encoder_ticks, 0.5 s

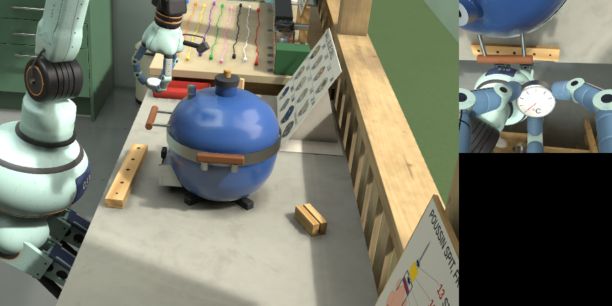R joints 42 -2 93 5 92 79, 267 -222 324, -18 11 -98, -52 -85 1, 34, tips 0 -24 144, 21 14 144, -23 12 145. Torso joints 160. Base. Camera 471 -1677 901, -1 89 -46, 100 4 6
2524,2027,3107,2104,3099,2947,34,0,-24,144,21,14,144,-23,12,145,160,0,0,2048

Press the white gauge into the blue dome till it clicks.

2393,2031,3002,2115,3125,3070,20,0,4,129,-14,-6,119,15,-9,116,160,0,0,2048
